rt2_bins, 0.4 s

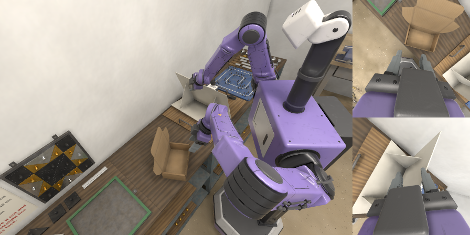R 420 -456 285, 35 -63 -69, 5 -73 68, 51. L 407 24 312, 43 -1 -90, -2 -100 0, 50. Base. Camera 386 493 976, 12 -69 -72, -99 -8 -9

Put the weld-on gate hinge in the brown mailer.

0 58 85 133 148 120 15 118 128 128 128 128 128 128 120 128 128 128
